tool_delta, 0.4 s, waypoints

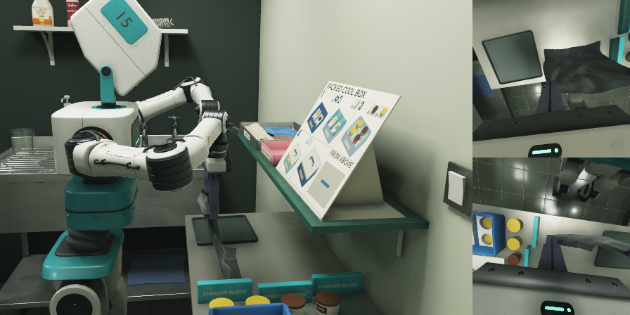R -57 447 1161, -2 100 0, -14 0 99, 2. L -87 447 1391, -2 100 0, 14 0 -99, 2. Base. Camera 673, 0 24 97, 100 -1 0

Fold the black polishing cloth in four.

R536501464500521500501 L463500464500480500498 B500500500
